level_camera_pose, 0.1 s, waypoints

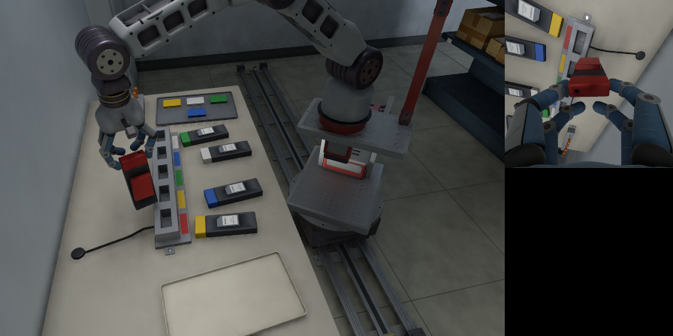R -279 521 637, -4 100 8, -84 1 -55, 52, tips 19 -33 147, 18 35 147, -18 13 142, -18 -14 142. Base. Camera 744, 0 66 75, 100 0 0
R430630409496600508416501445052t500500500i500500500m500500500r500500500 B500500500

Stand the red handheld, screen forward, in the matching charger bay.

R436629406502599511400501508036t500518496i500473493m500497499r500503499
